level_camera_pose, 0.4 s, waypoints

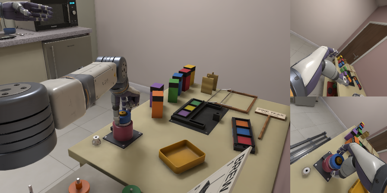R -70 383 678, 0 100 0, 29 0 96, 68, tips 15 5 124, 24 88 126, 6 88 125, -10 40 66, -21 39 59. L -416 85 969, 93 17 -31, -33 6 -94, 96, tips 15 12 123, 21 -106 124, 4 -106 125, -13 -107 122, -28 -104 102. Camera 471, 1 42 91, 100 -2 0
R483596419500600500529500596068t500500500i500500500m500500500r500500500l500500500 L396521492593517469467506406096t500500500i500500500m500500500r500500500l500500500

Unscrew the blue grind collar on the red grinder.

R483595419500600500587500550068r500499499l501500500
